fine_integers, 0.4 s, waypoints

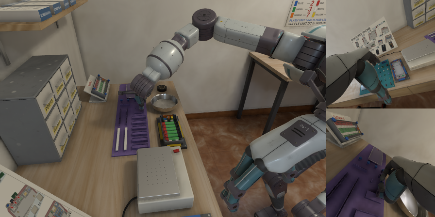R 745 -550 16, -5 -15 -99, -28 -95 16, 1, tips 24 43 134, 27 73 136, 9 54 93. L 665 189 271, 0 0 -100, -100 0 0, 119, tips 22 14 152, 30 -130 154, 6 -130 154. Base. Camera 925 360 621, -26 -79 -56, -95 31 0
74542,-55002,1627,29500,-4277,-367,69,2424,4272,13422,2716,7337,13641,883,5425,9267,66514,18893,27069,22212,-22206,-2,11900,2154,1361,15192,2990,-12961,15359,581,-13014,15447,0,0,0

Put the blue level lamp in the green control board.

74359,-54416,4016,29493,-4274,-377,0,2509,4594,13225,2723,6975,13348,886,5436,8555,66538,18870,27063,22208,-22211,-2,11900,2154,1361,15192,2990,-12960,15360,581,-13013,15448,0,-3,1
